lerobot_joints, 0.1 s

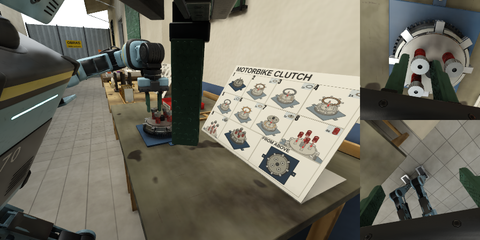R joints 159 65 -90 111 -61 114 -107, 398 -338 253, 0 0 -100, -35 -94 0, 110. L joints 139 59 -93 121 104 -95 159, 430 263 100, -1 0 -100, 99 12 -1, 32. Torso joints 336. Base. Camera 389 -398 307, 21 91 -36, 98 -22 1
{"right_j1.pos": 159.2, "right_j2.pos": 64.6, "right_j3.pos": -90.5, "right_j4.pos": 111.0, "right_j5.pos": -61.4, "right_j6.pos": 114.3, "right_j7.pos": -106.7, "right_grip.pos": 100, "left_j1.pos": 138.8, "left_j2.pos": 58.8, "left_j3.pos": -93.4, "left_j4.pos": 121.2, "left_j5.pos": 103.7, "left_j6.pos": -95.0, "left_j7.pos": 159.5, "left_grip.pos": 29, "t1.pos": 336.5, "forward.pos": 0.0, "left.pos": 0.0, "turn_left.pos": 0.0}

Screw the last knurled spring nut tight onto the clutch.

{"right_j1.pos": 159.2, "right_j2.pos": 64.6, "right_j3.pos": -90.5, "right_j4.pos": 111.0, "right_j5.pos": -61.4, "right_j6.pos": 114.3, "right_j7.pos": -106.7, "right_grip.pos": 100, "left_j1.pos": 138.8, "left_j2.pos": 58.8, "left_j3.pos": -93.4, "left_j4.pos": 121.2, "left_j5.pos": 103.7, "left_j6.pos": -95.1, "left_j7.pos": 159.5, "left_grip.pos": 9, "t1.pos": 336.5, "forward.pos": 0.0, "left.pos": 0.0, "turn_left.pos": 0.0}
